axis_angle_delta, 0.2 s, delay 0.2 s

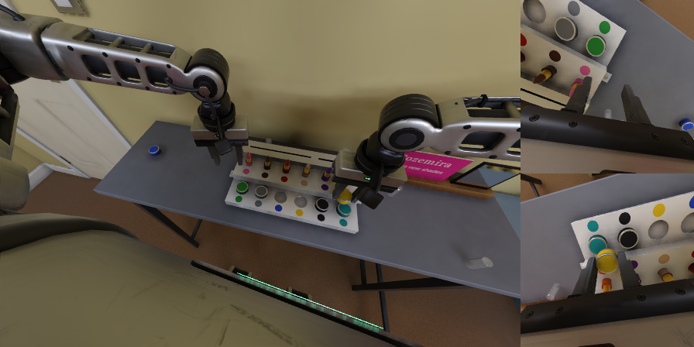R 354 -110 77, 0 0 -100, -8 100 0, 32. L 354 187 96, 0 0 -100, -33 95 0, 48. Base. Head 18 55. Camera 109 22 442, 54 18 -82, 31 -95 0

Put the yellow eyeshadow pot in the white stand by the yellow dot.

right position: -1.8 8.2 -1.4; rotation: 0.99 -0.12 -0.11 0.3; gripper: 2.7
left position: 0.6 10.1 0.1; rotation: 0.02 0.01 1.00 5.1
base: 0.0 0.0 0.0
head: -0.1 -0.2
